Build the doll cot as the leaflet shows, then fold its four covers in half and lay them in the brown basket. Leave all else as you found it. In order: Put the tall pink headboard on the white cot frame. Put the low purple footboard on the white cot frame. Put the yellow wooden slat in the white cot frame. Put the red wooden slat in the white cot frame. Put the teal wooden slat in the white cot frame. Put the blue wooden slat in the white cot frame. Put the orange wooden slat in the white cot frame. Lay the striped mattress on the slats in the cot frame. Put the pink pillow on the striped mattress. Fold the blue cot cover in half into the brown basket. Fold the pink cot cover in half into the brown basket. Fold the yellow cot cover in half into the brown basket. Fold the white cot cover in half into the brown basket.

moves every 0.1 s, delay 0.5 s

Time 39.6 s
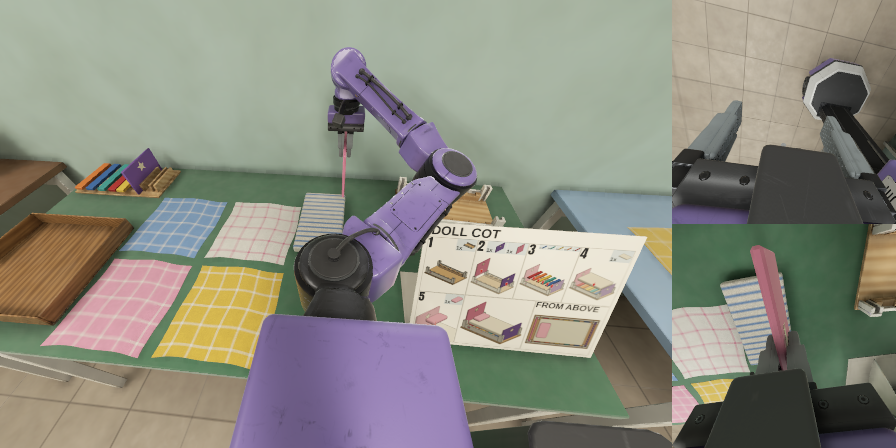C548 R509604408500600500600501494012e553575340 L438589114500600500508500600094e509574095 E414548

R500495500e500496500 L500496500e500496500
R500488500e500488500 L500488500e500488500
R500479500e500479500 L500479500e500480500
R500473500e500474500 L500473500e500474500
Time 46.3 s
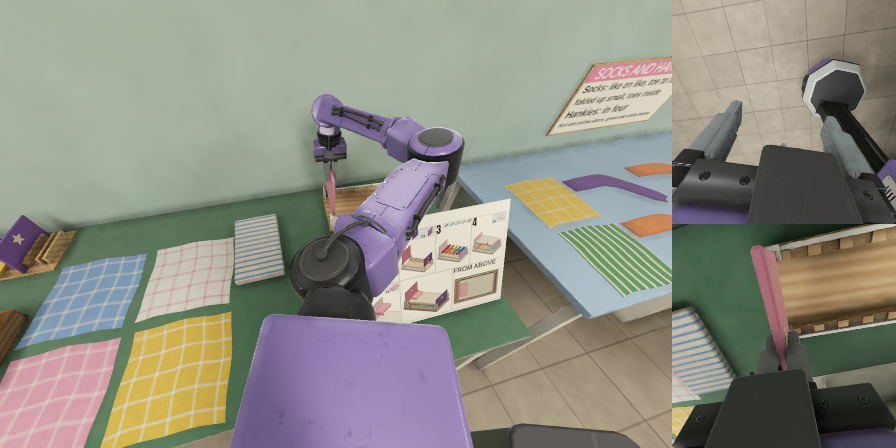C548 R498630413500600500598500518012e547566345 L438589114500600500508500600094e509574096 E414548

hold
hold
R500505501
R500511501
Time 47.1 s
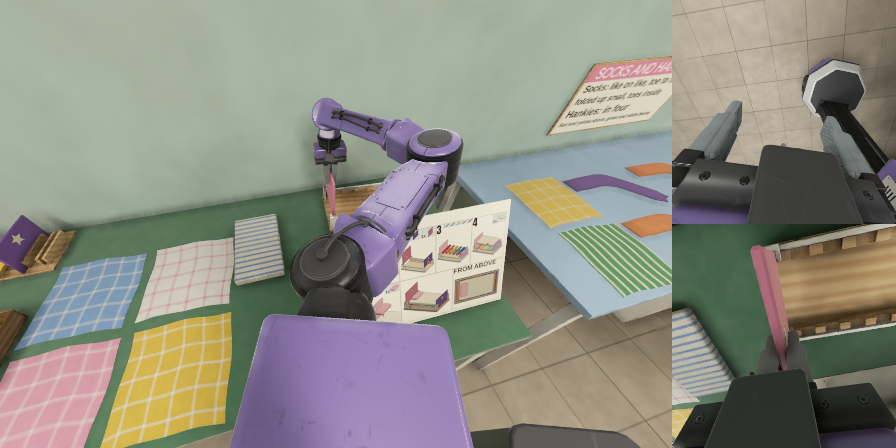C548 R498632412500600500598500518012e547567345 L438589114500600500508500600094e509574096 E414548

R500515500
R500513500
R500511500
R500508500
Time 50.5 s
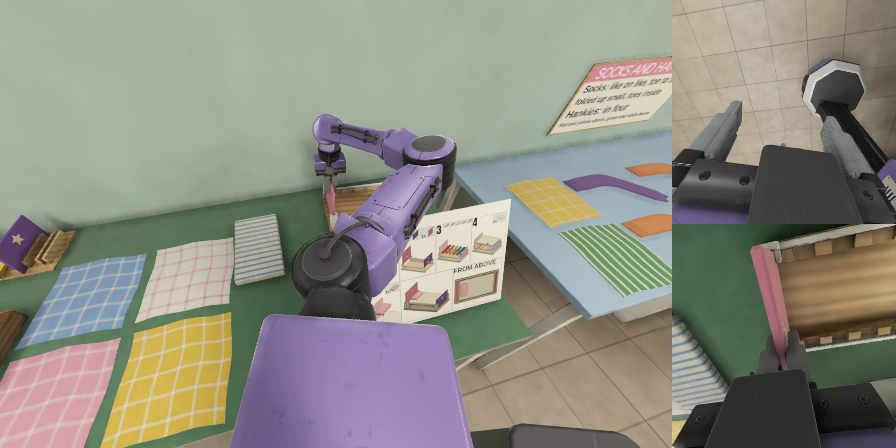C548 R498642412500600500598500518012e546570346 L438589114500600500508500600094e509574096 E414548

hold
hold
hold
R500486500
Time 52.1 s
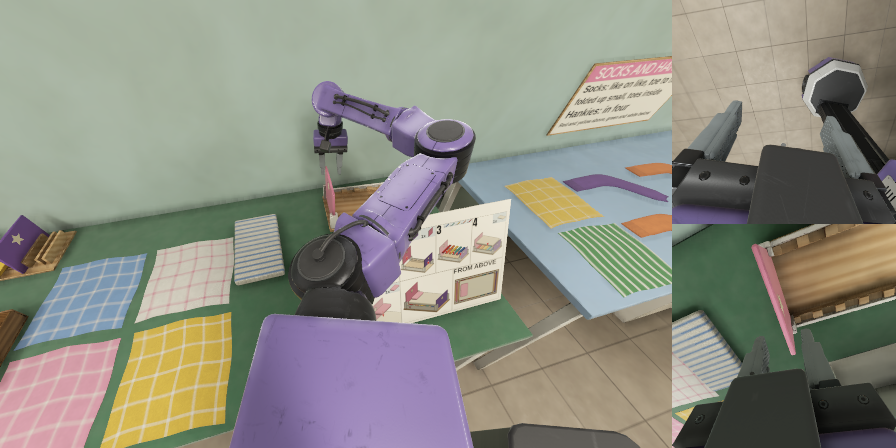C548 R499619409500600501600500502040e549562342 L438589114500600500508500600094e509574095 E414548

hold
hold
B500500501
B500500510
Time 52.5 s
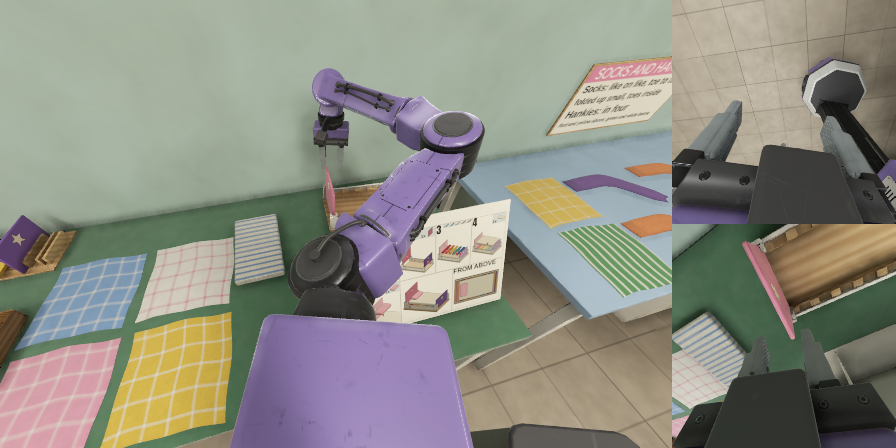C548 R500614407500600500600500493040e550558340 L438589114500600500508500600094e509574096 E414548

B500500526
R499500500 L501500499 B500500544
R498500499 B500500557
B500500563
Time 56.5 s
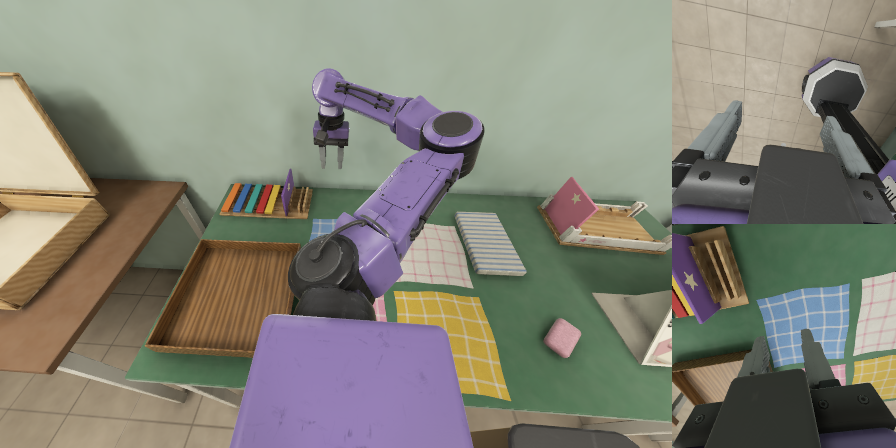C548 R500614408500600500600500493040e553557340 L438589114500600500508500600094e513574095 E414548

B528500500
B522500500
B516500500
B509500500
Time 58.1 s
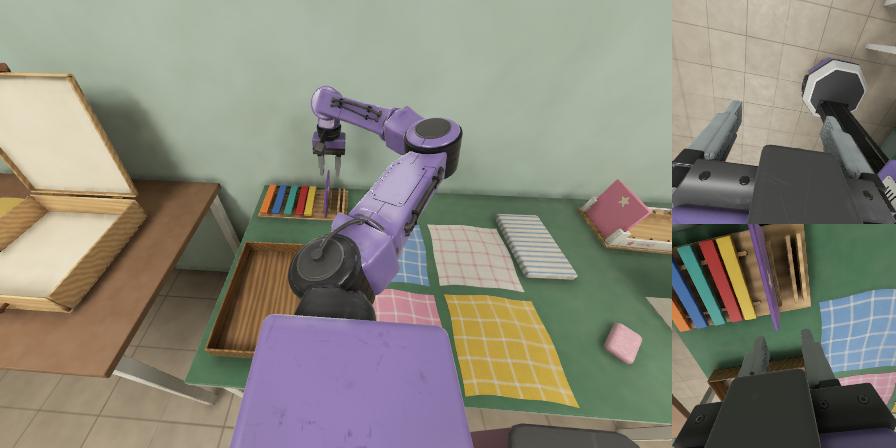C548 R498628415500600499600500493040e545562345 L438589114500600500508500600094e510574095 E414548

hold
R501500500
hold
hold
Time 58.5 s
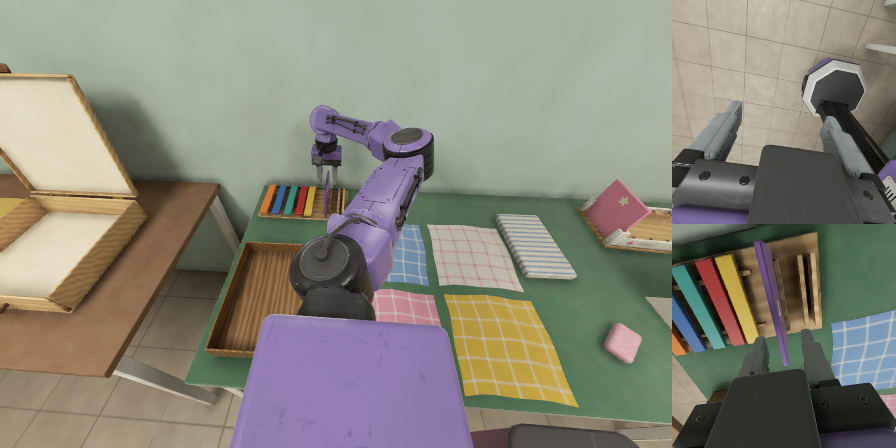C548 R495642423500600499600500493040e538570352 L438589114500600500508500600094e509574096 E414548

R499507501
R498513501500501500500
R498517500
R497518500
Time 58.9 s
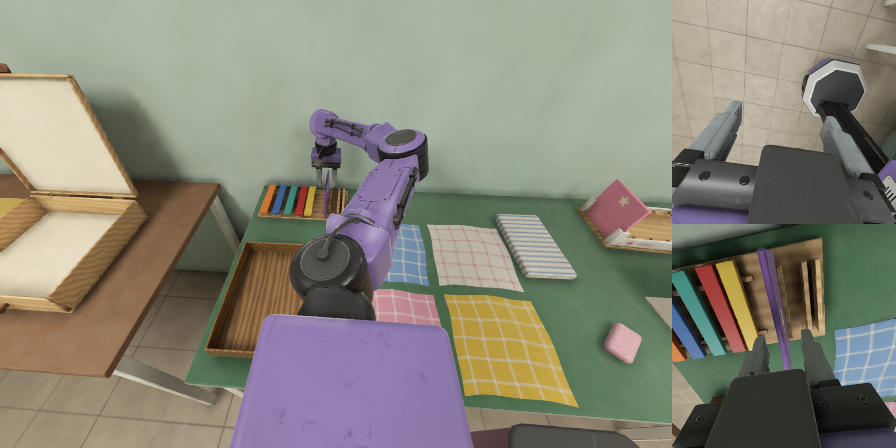C548 R495644424500600500600500493040e536571353 L438589114500600500508500600094e509574096 E414548

R498522500501501500500
R499525500
R500520500
R500510500500500500500
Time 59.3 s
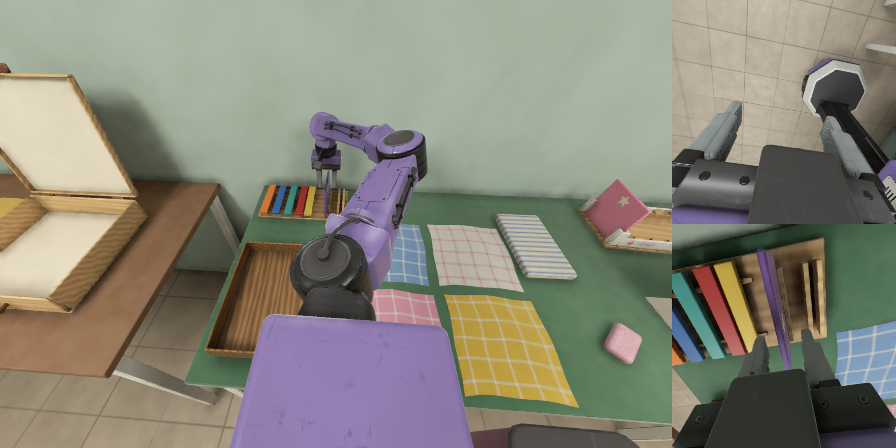C548 R495647424500600500600500493040e535572353 L438589114500600500508500600094e509574096 E414548

R500503500
R500500500
hold
hold
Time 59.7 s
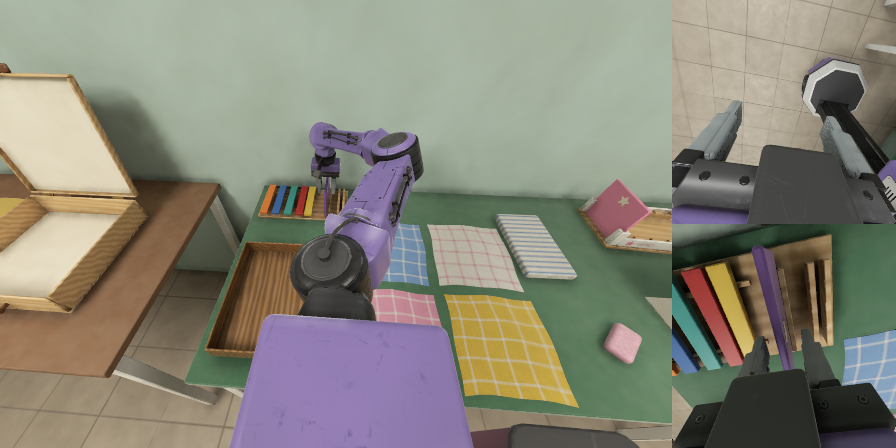C548 R494655424500600500600500492040e533573354 L438589114500600500508500600094e509574096 E414548

hold
hold
R499500500
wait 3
R500500500500500500460
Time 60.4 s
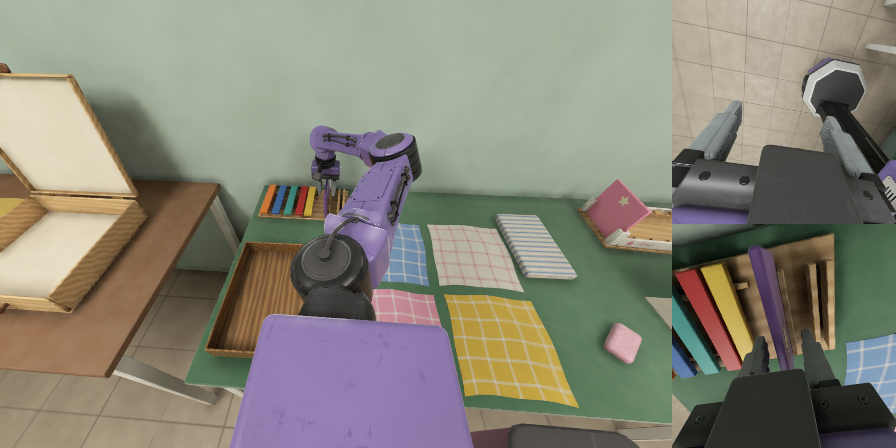C548 R494656424500600500600500492040e533574355 L438589114500600500508500600094e509574096 E414548

hold
hold
hold
hold
hold
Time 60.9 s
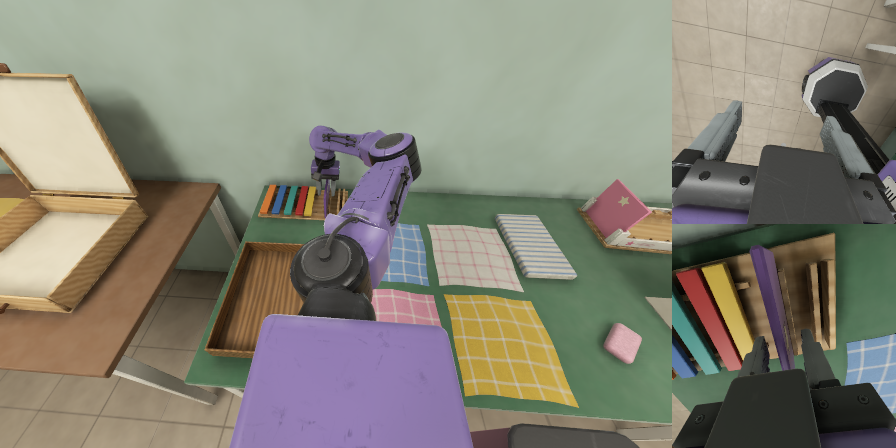C548 R494656424500600500600500492040e532574355 L438589114500600500508500600094e509574096 E414548

R500490499
R500481499
R501474499
R501472499
R501471500
R501470498
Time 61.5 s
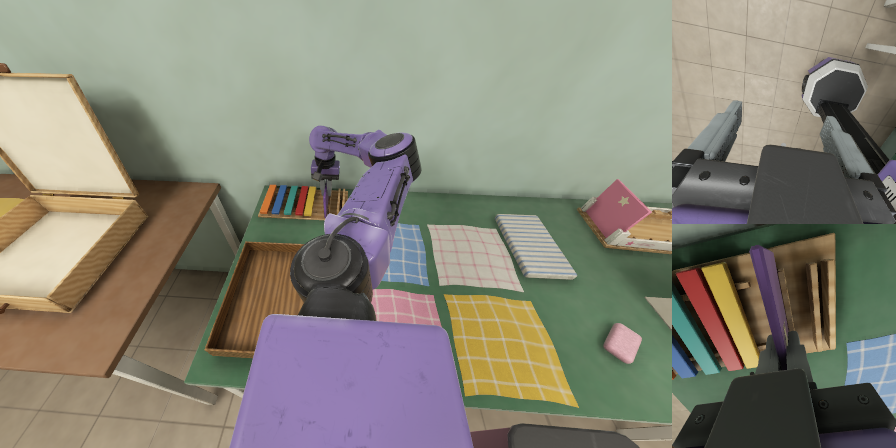C548 R494656424500600500600500492011e532574355 L438589114500600500508500600094e509574096 E414548

R503466492e513492492
R506460484
R508455478
R509452476
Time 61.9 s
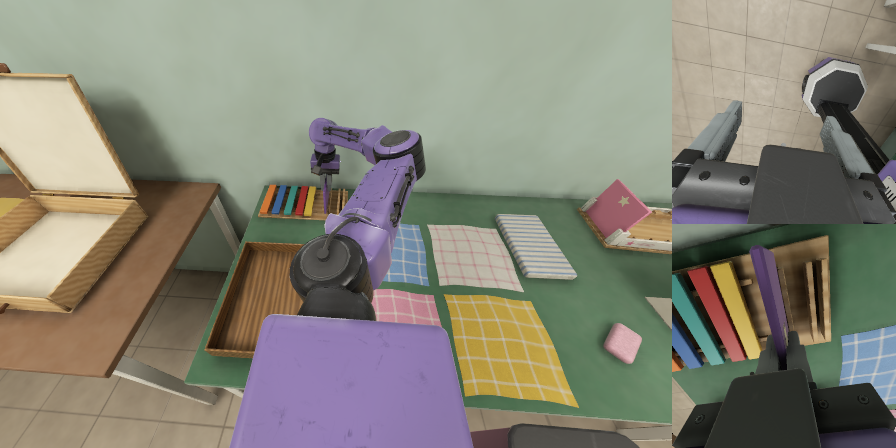C548 R494649424500600500600500492011e534572354 L438589114500600500508500600094e509574096 E414548

R509452475
R509453476
R509453476e516482482
R508456477
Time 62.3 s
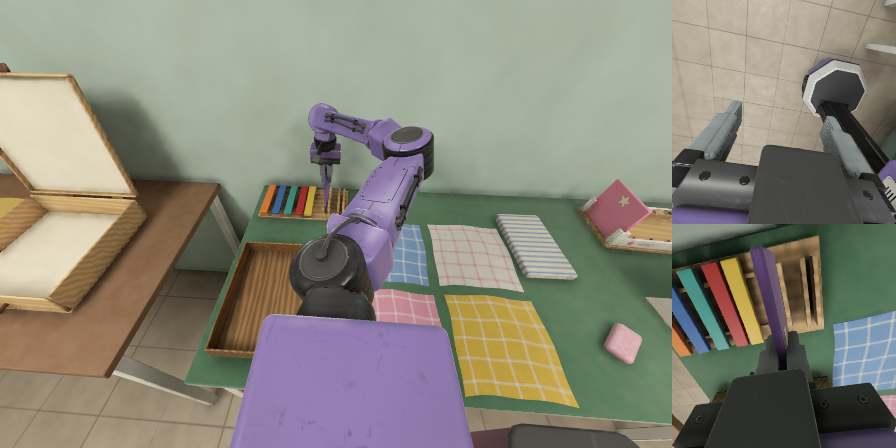C548 R495637422500600501600500492011e539568351 L438589114500600500508500600094e510574095 E414548

R505468483
hold
hold
hold
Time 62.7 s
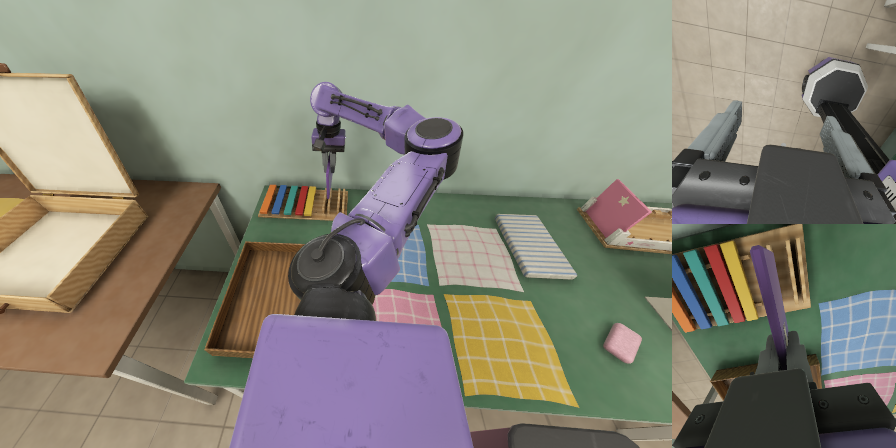C548 R498621414500600501600500492011e546561344 L438589114500600500508500600094e509574096 E414548

hold
R501500500
hold
hold
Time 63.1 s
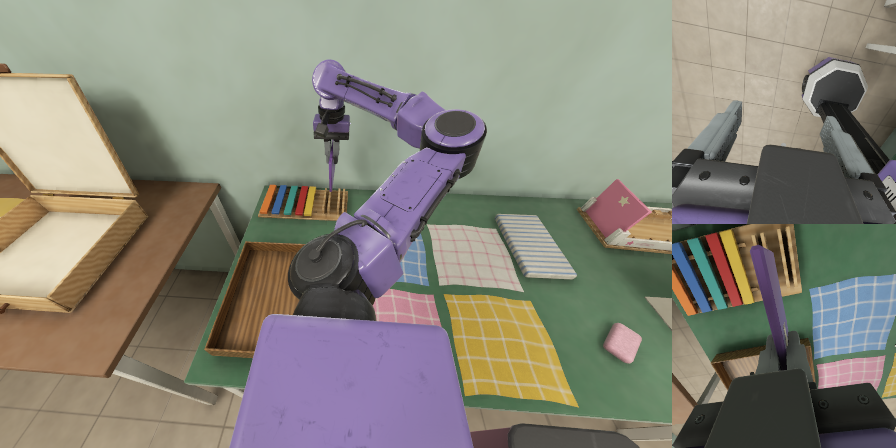C548 R500609408500600501600500492011e549557340 L438589114500600500508500600094e509574096 E414548

R501499500
hold
hold
hold
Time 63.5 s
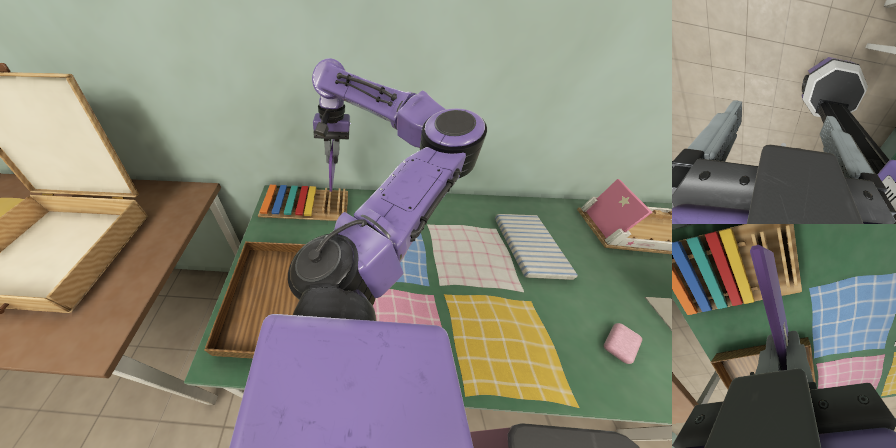C548 R500609407500600500600500492011e550556339 L438589114500600500508500600094e509574095 E414548

hold
B498500500
B493500500
B486500500
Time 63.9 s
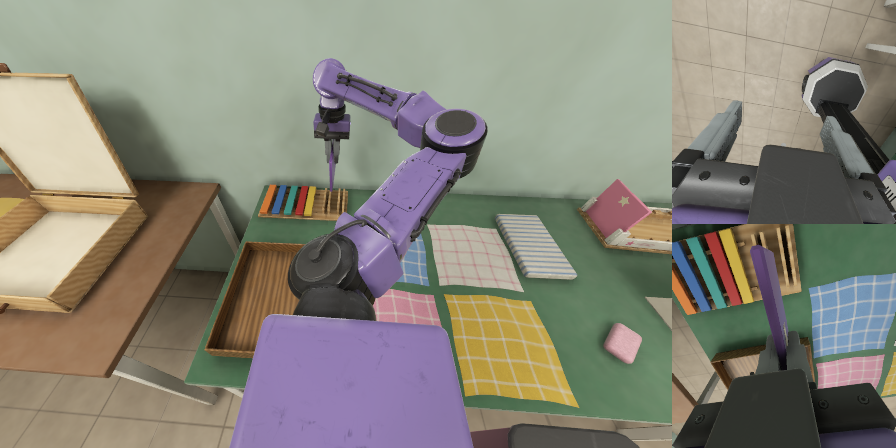C548 R500609407500600500600500492011e550556339 L438589114500600500508500600094e509574095 E414548

B480500500
B475500499
B469500499
B464500499
B459500499
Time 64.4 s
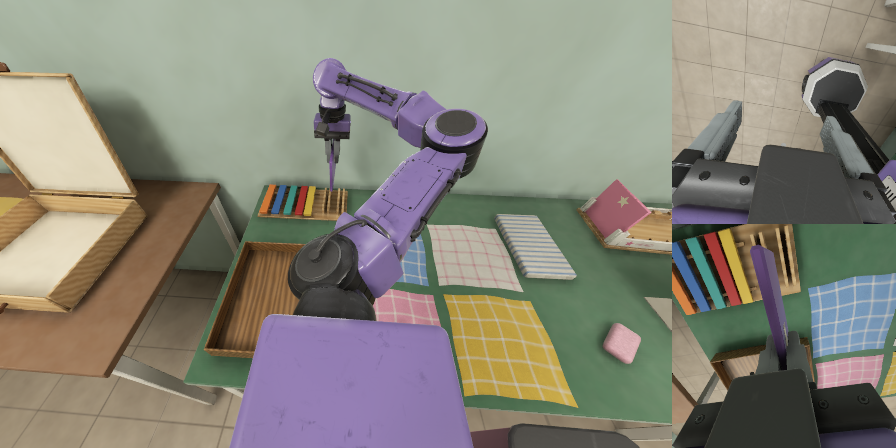C548 R501609407500600500600500492011e551556339 L438589114500600500508500600094e511574095 E414548

B454500499
B449500499
B445500499
B442500498
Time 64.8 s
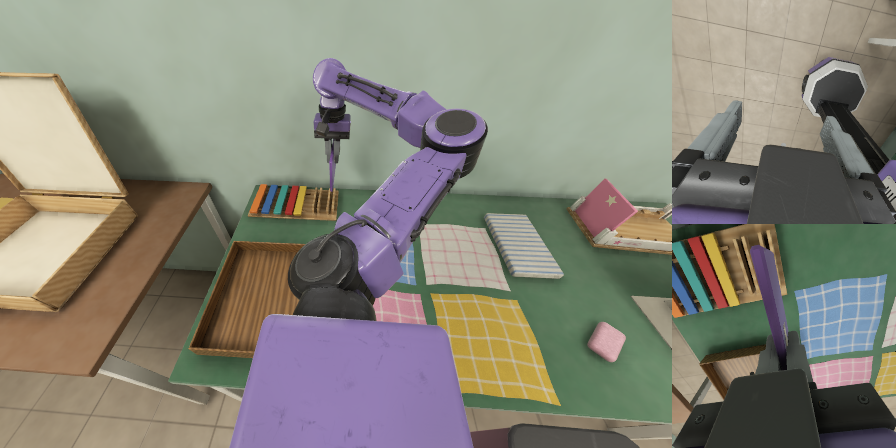C548 R500609407500600500600500492011e552556339 L438589114500600500508500600094e511574095 E414548

B438500498
B435500498
B432500499
B430500498
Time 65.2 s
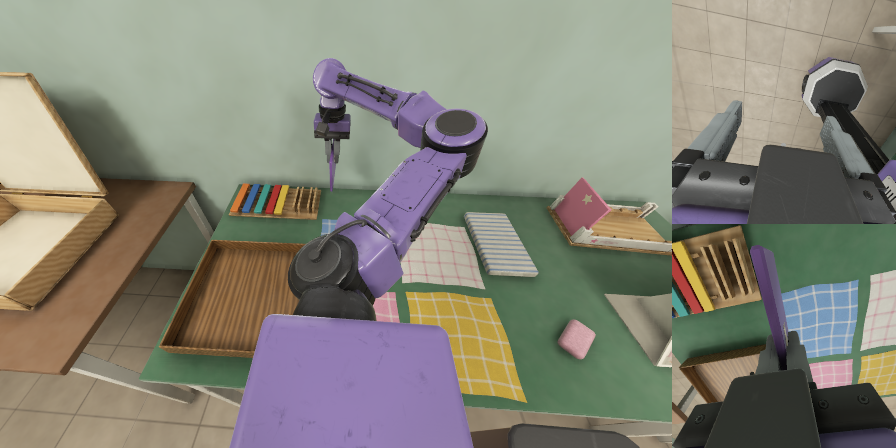C548 R501609407500600500600500492011e550556339 L438589114500600500508500600094e510574096 E414548

B428500498
B426500498
B425500499
B425500498
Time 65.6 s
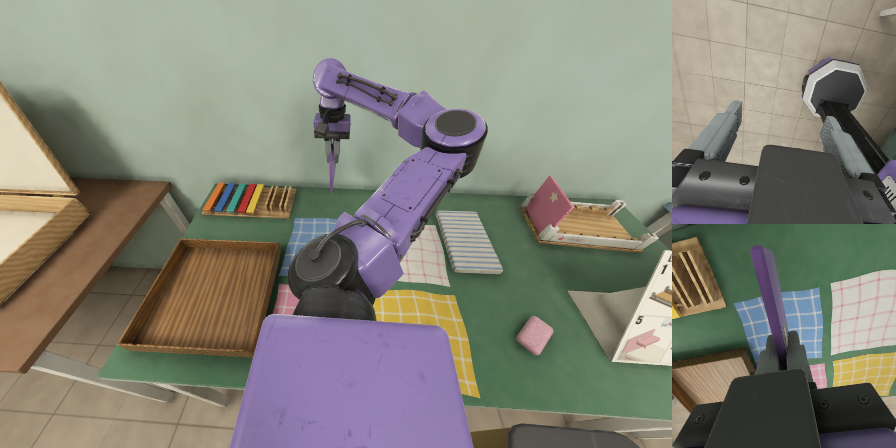C548 R501609407500600500600500492011e550556339 L438589114500600500508500600094e510574096 E414548

B425500498
B425500498
B426500498
B427500498
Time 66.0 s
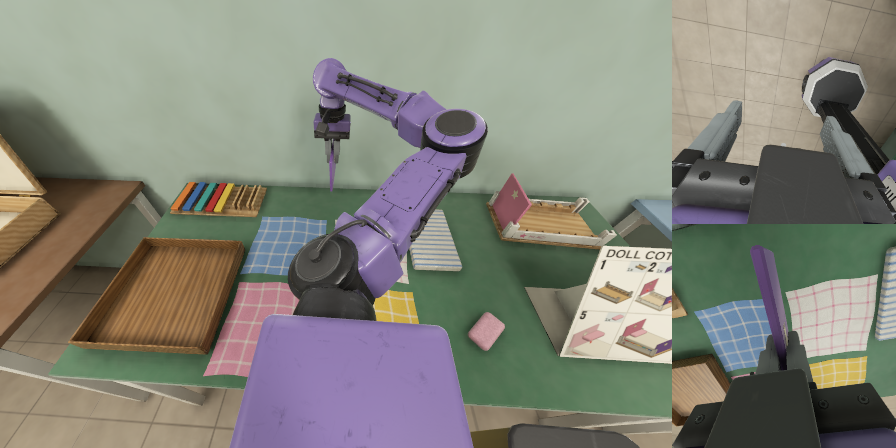C548 R500609407500600500600500492011e554556339 L438589114500600500508500600094e513574095 E414548

B429500498
B431500498
B434500498
B437500499
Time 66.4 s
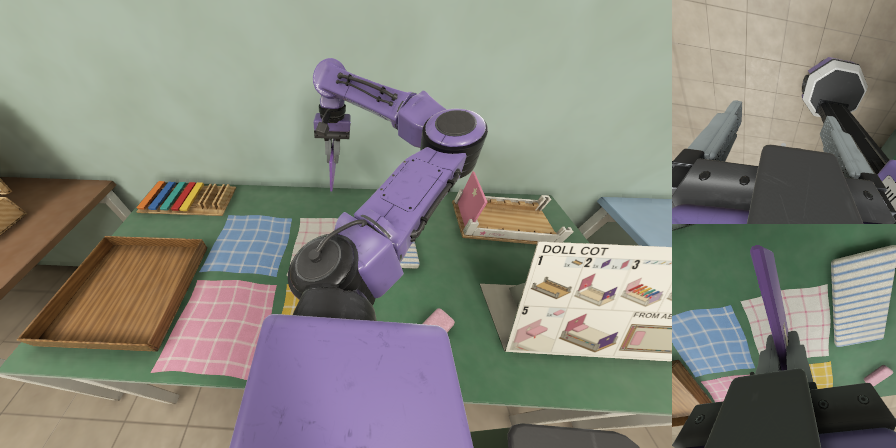C548 R500609407500600500600500492011e550556339 L438589114500600500508500600094e509574096 E414548

B440500499
B443500499
B447500499
B452500499
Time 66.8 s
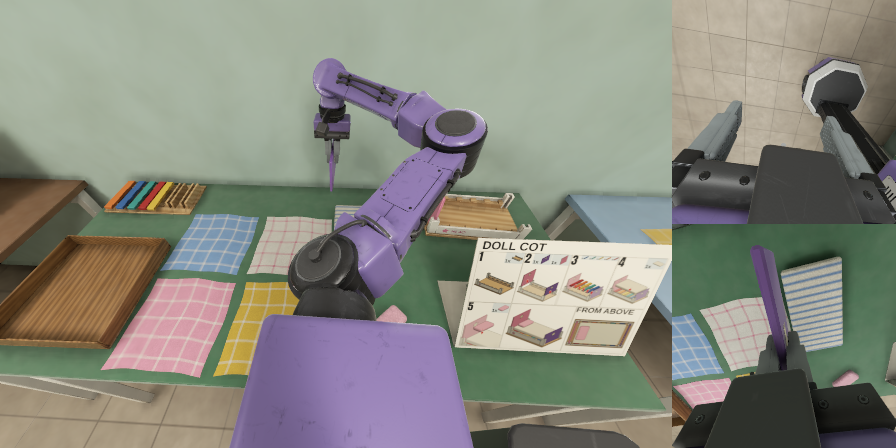C548 R500609407500600500600500492011e549556339 L438589114500600500508500600094e509574096 E414548

B457500499
B462500499
B467500499
B473500499
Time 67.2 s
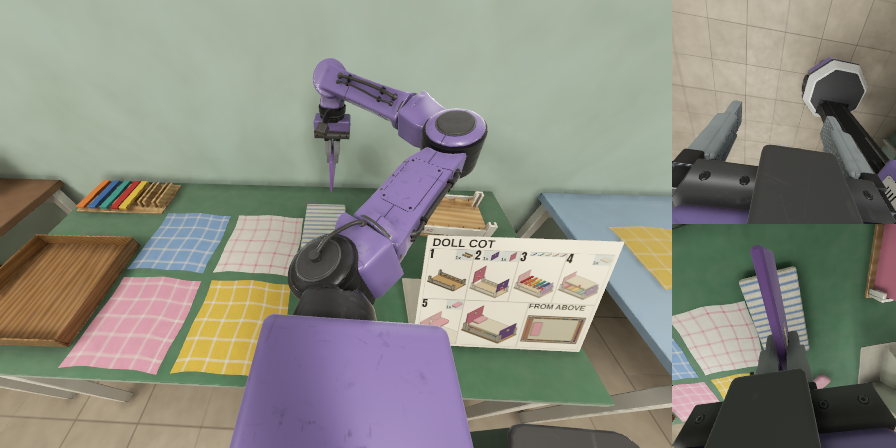C548 R500609407500600500600500492011e549556339 L438589114500600500508500600094e509574096 E414548

B478500499
B483500500
B489500500
hold
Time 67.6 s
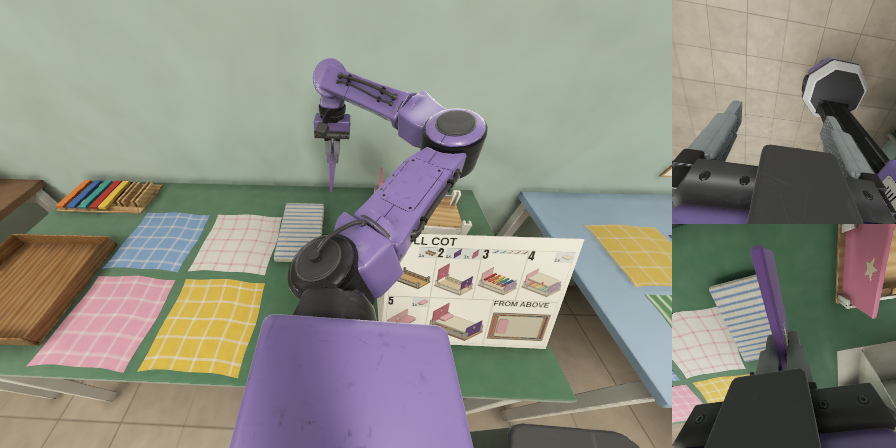C548 R500609407500600500600500492011e551556339 L438589114500600500508500600094e511574095 E414548

B499500495
B500500483
B500500467
R503500500 L500500501 B500500452
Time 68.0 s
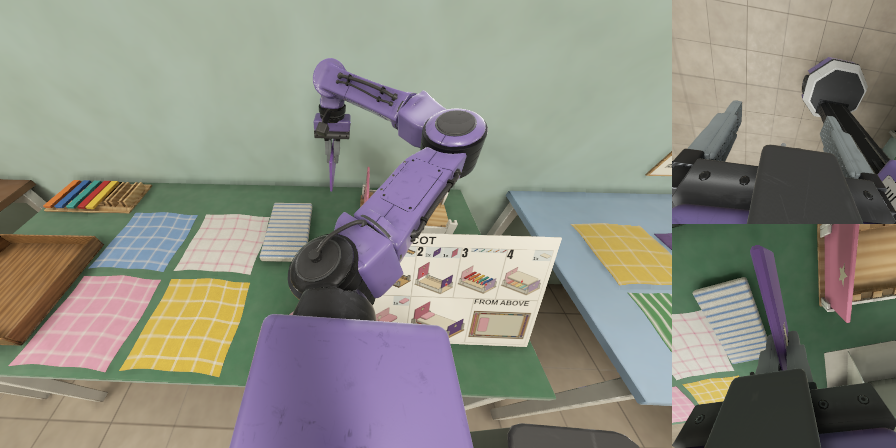C548 R500609407500600500600500492011e549556339 L438589114500600500508500600094e509574096 E414548

B500500441
R502500500 B500500433
L499500500 B500500429
R501499500 B500500427
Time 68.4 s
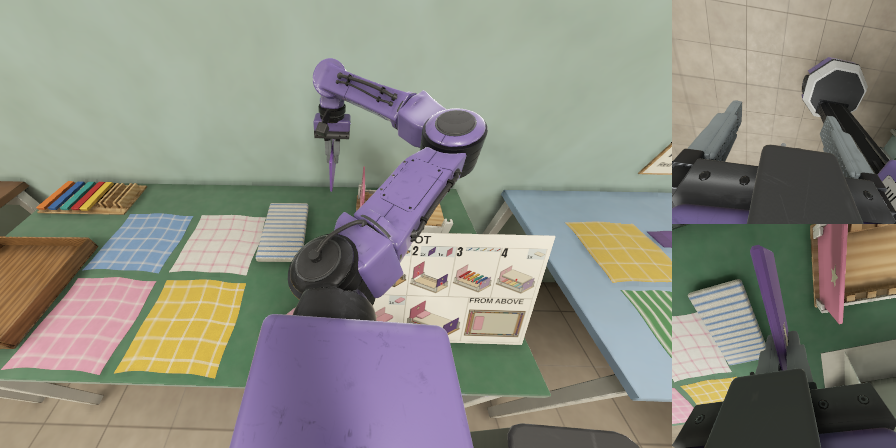C548 R500609407500600500600500492011e551556339 L438589114500600500508500600094e508574096 E414548

B500500430
B500500435
B500500444
R499500499 B500500456
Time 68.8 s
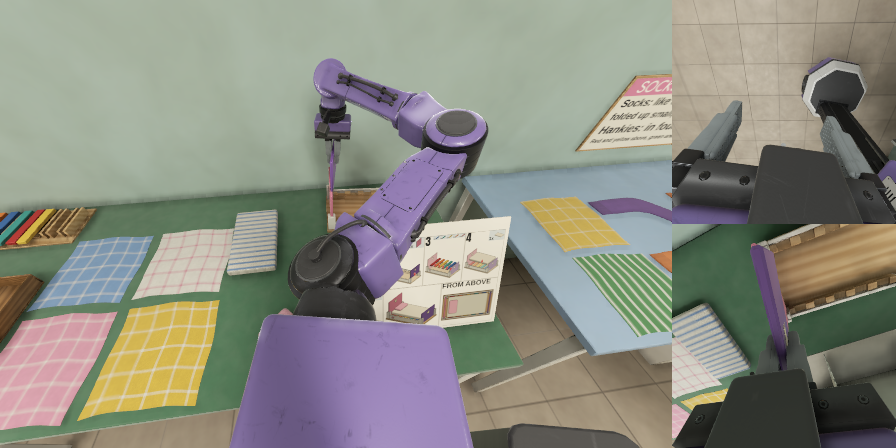C548 R501609407500600500600500492011e550556339 L437589114500600500508500600094e509574095 E414548

R498500499 B500500470
L501500499 B500500485
R498499499
L501500499
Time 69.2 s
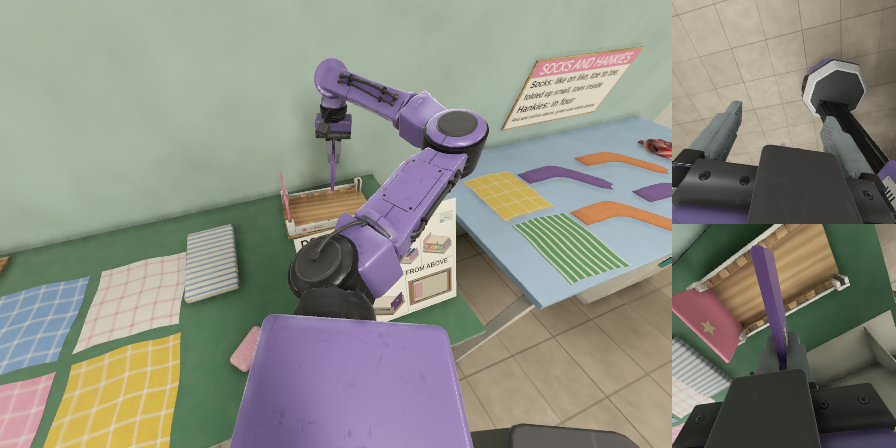C548 R501609407500600500600500492011e550556339 L437589114500600500508500600094e509574095 E414548

R499499500
hold
hold
hold
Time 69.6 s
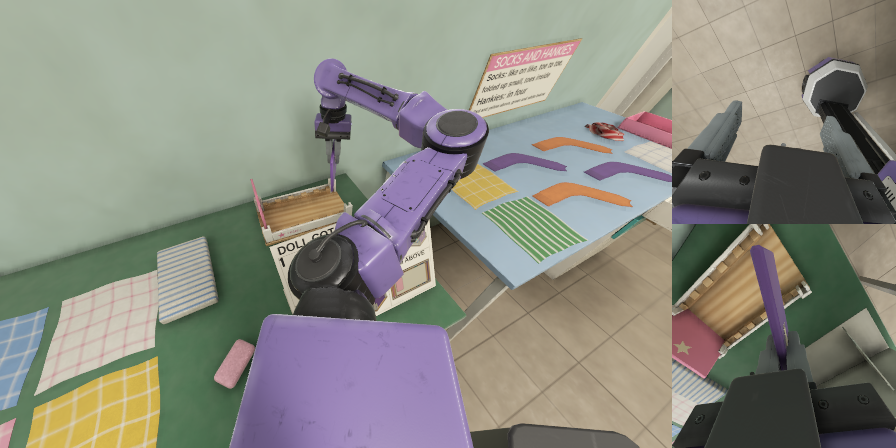C548 R501609407500600500600500492011e550556339 L437589114500600500508500600094e509574095 E414548

R504508508500494500500
R508516516500487500500
R510522522500482500500
R511524524500481500500
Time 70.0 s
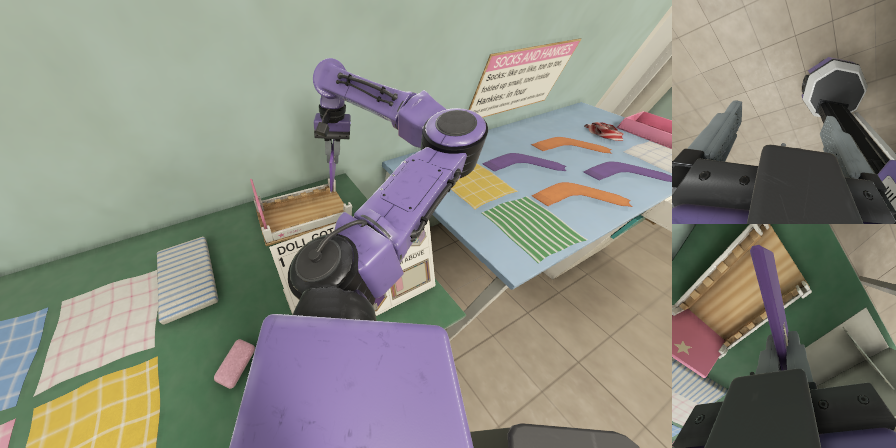C548 R500609407500600500600500492011e550556339 L438589114500600500508500600094e509574096 E414548

R511524524501480500500
R512524524501480500500
R511524524501480500500
R511524523500482499500
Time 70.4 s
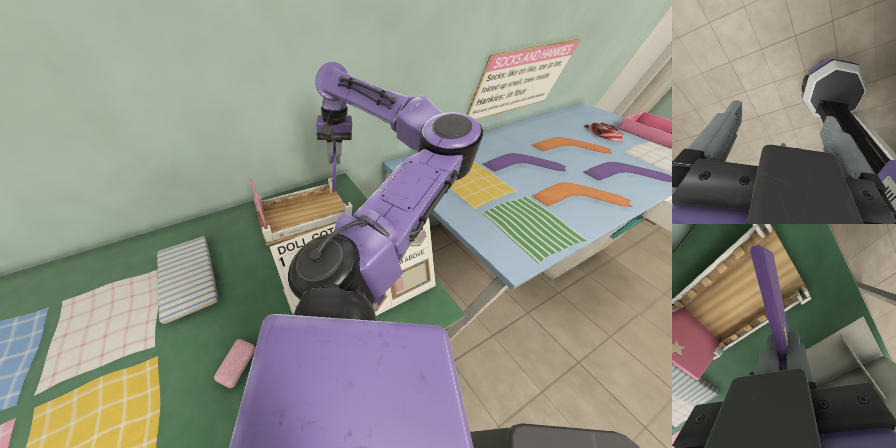C548 R502612411500600500600500501011e549558341 L438589114500600500508500600094e509574096 E414548

R507526516500487499500e491519509
R504527508
R501528502
R501526500
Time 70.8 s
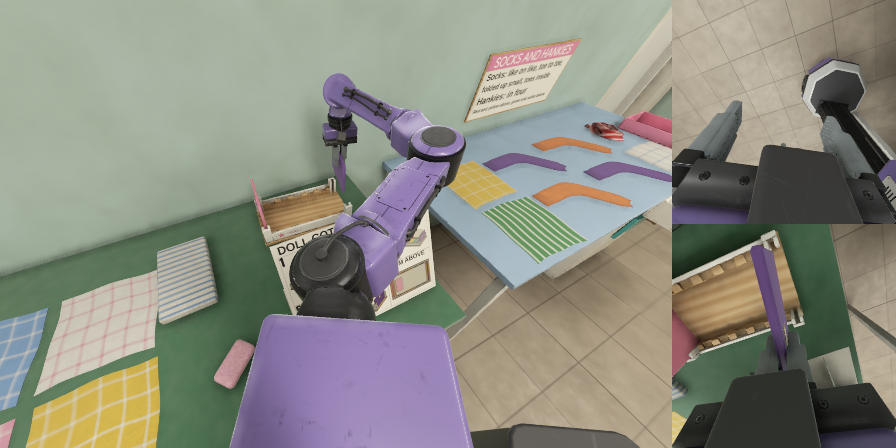C548 R506621419500600500597501524011e547566345 L438589114500600500508500600094e509574096 E414548

R500518500
R500509500
hold
hold
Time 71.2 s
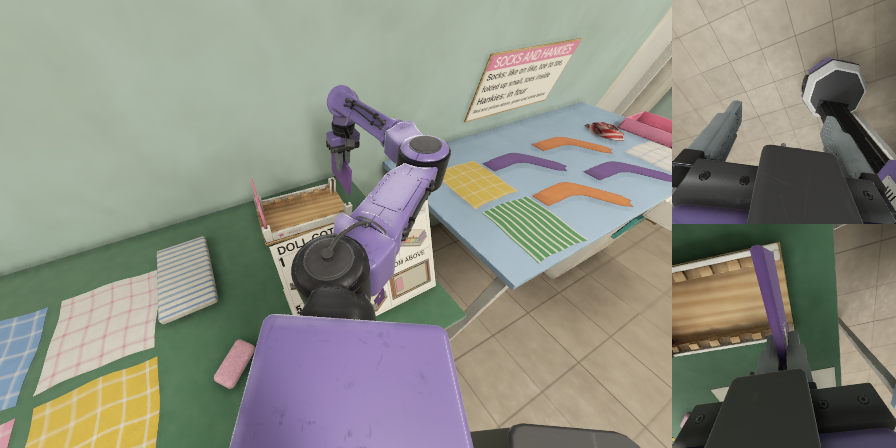C548 R508629424500600499593500538011e544572348 L438589114500600500508500600094e509574095 E414548

hold
hold
hold
R497501500
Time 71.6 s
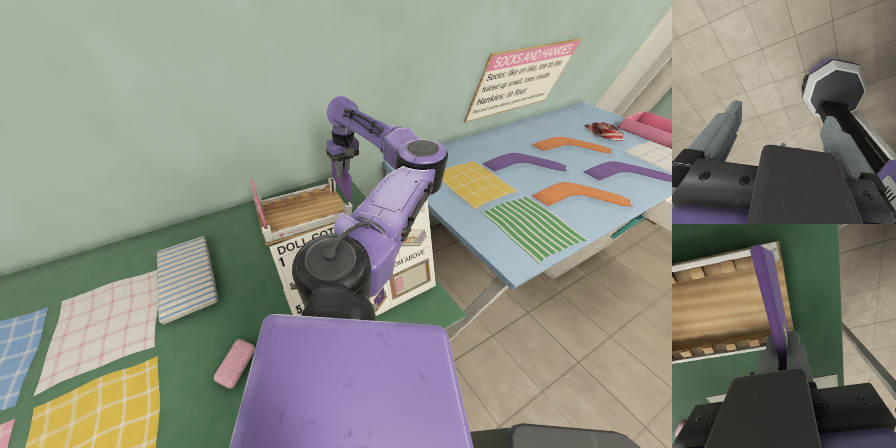C548 R508636424500600500593500538011e543574348 L438589114500600500508500600094e509574095 E414548

R495503501
R495505501
R497507500
R499507500
R500507500
R500507500
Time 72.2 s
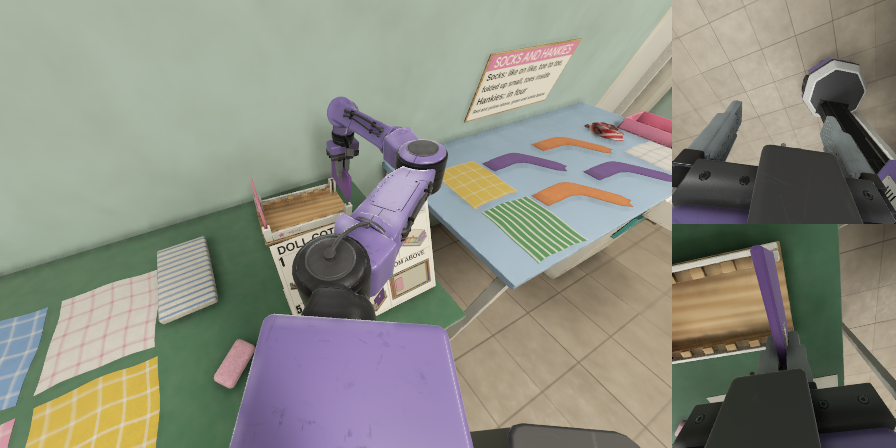C548 R508636424500600500593500538011e543574348 L438589114500600500508500600094e509574096 E414548

R500507500
R500506500
R500507500
R500505501500500500500
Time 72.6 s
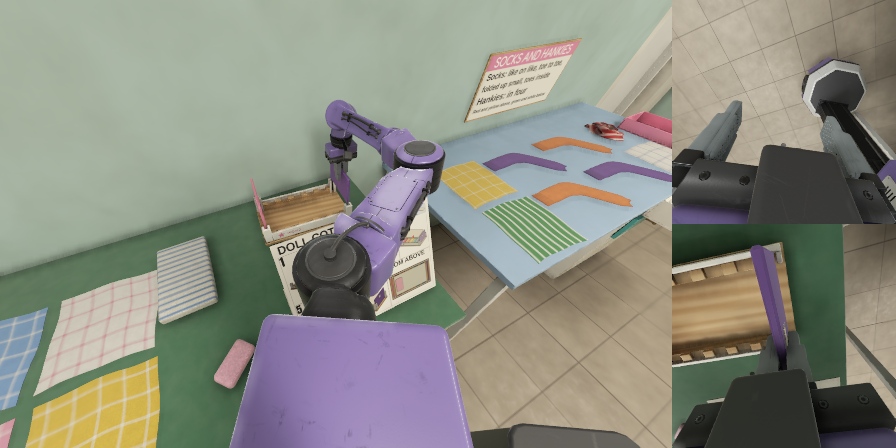C548 R507638424500600500593500538011e543575349 L438589114500600500508500600094e509574095 E414548

hold
hold
hold
hold
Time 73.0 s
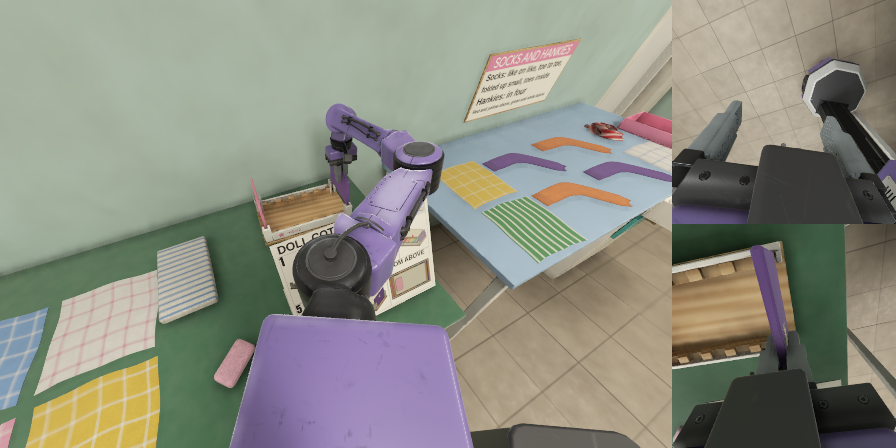C548 R507640424500600500593500538011e542575349 L438589114500600500508500600094e509574096 E414548

R499506500
R499513500
R499519500
R500520501e498511501
R500520501e498510501
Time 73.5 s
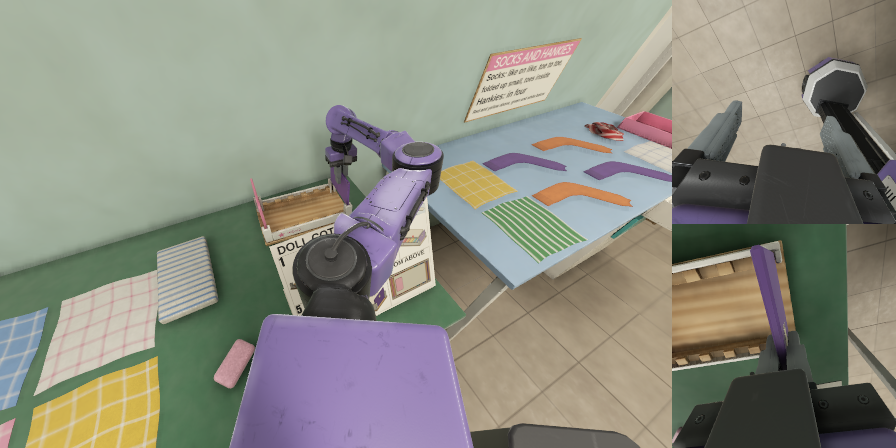C548 R507641424500600500593500538011e542576349 L438589114500600500508500600094e509574096 E414548

R500520501
R500518500
R500515500
R500512500
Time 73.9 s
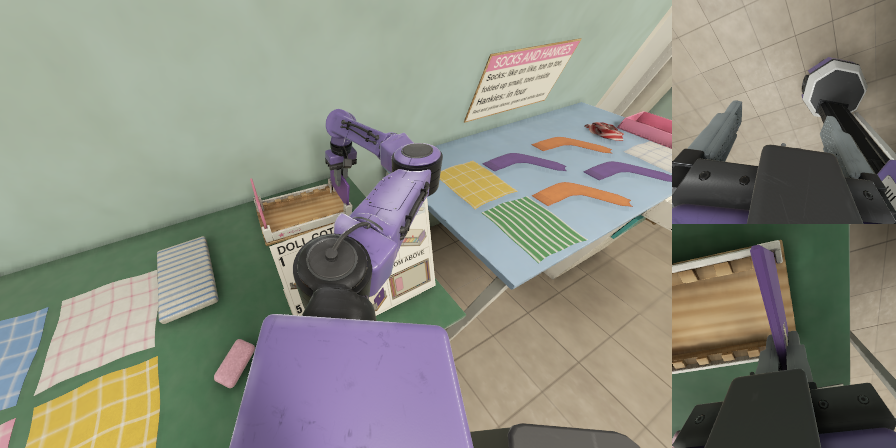C548 R507645424500600500593500538011e542577349 L438589114500600500508500600094e509574096 E414548

R500510500
hold
hold
hold
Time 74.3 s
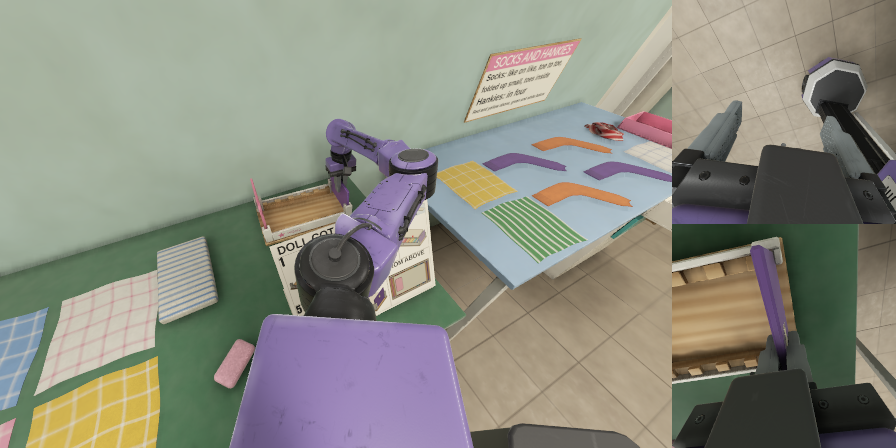C548 R507651424500600500593500538011e541580350 L438589114500600500508500600094e509574096 E414548

R500503501500500501522
R500501501
hold
R499498500500500500500
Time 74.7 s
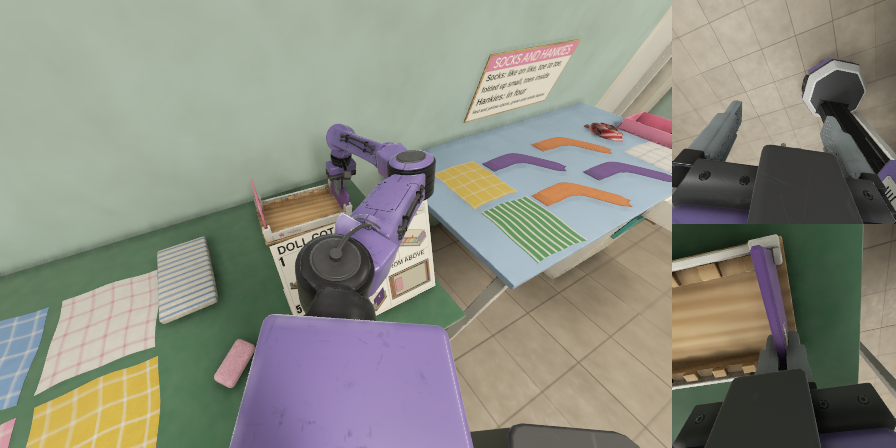C548 R507655425500600500593500538011e541580350 L438589114500600500508500600094e509574096 E414548

R500498499
hold
hold
hold
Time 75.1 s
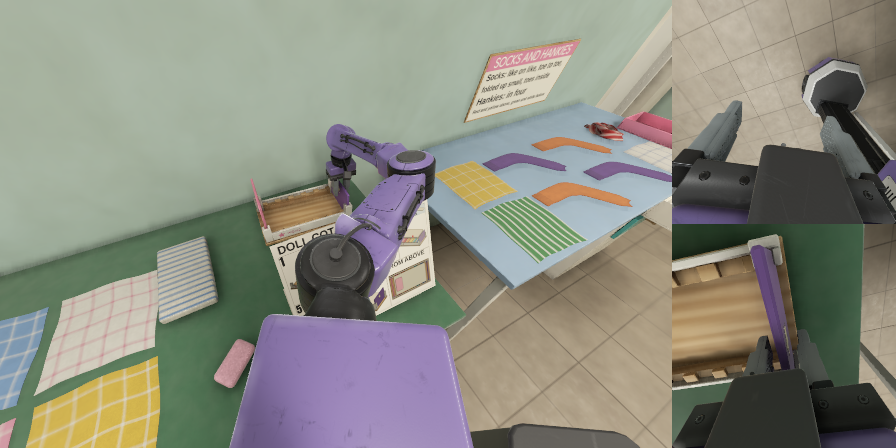C548 R507655424500600500593500538033e541580350 L438589114500600500508500600094e509574096 E414548

hold
hold
R500485499
R500471499
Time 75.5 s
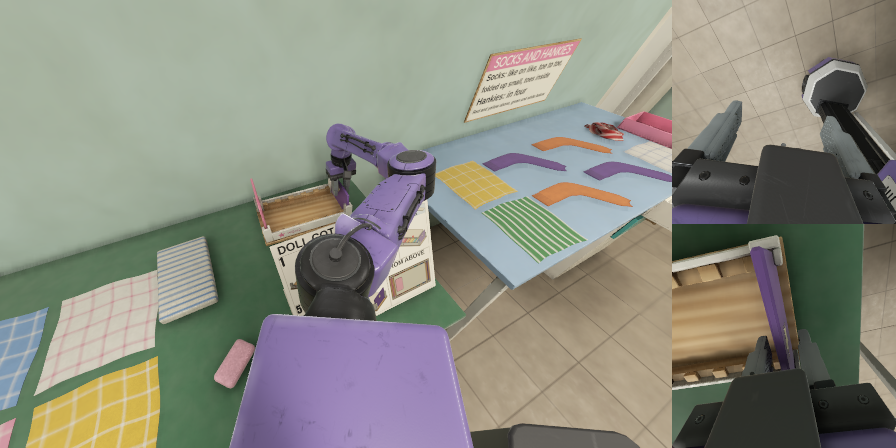C548 R507655424500600500593500538033e541580350 L438589114500600500508500600094e509574096 E414548

R500460500
R500459500e504490498
R500471500
hold
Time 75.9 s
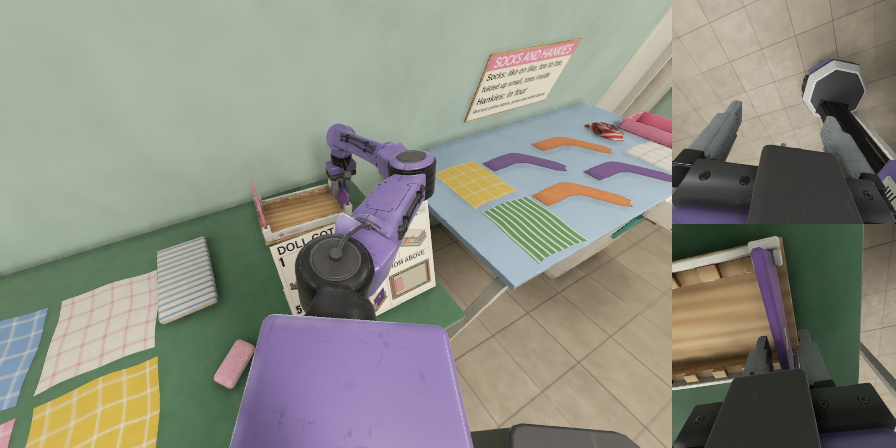C548 R507655424500600500593500538033e541580350 L438589114500600500508500600094e509574095 E414548

hold
R500500500
hold
hold
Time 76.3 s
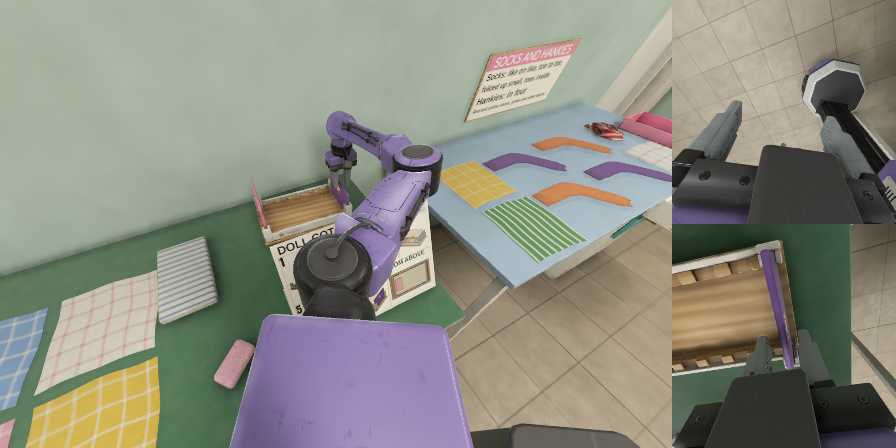C548 R507645424500600500593500538033e543576349 L438589114500600500508500600094e509574096 E414548

R497491492500506500466
R494482484500513500500
R492475478500518500500
R491473476499519500500
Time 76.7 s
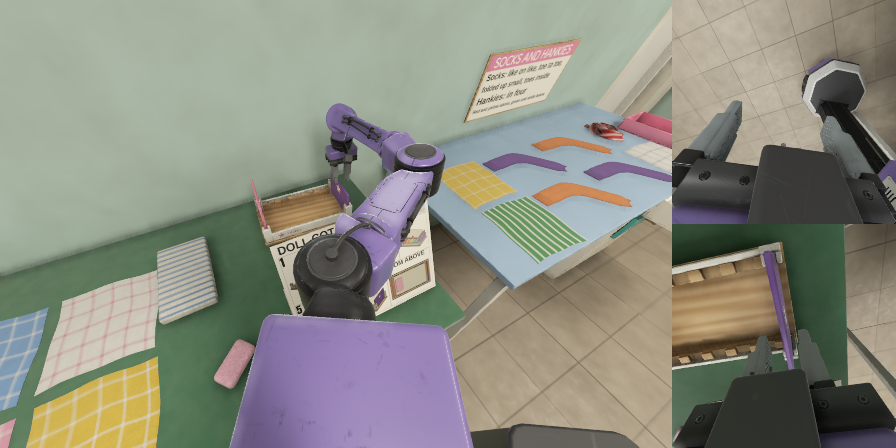C548 R507640424500600500593500538033e543576349 L438589114500600500508500600094e509574096 E414548

R491473476499519500500
R490474477499519500500
R490474477499519500500
R491475478499518500500
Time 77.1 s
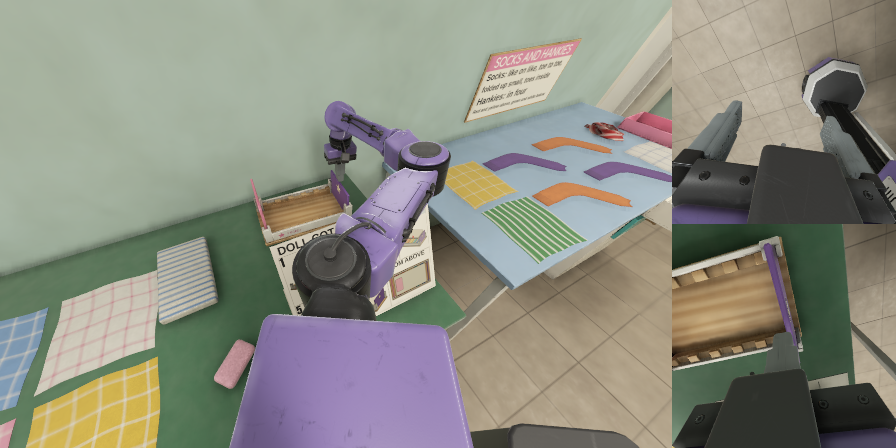C548 R506637421500600500596500529000e545574347 L438589114500600500508500600094e509574095 E414548

R494482483500513500500e505489493
Re503496496
R499497497
hold
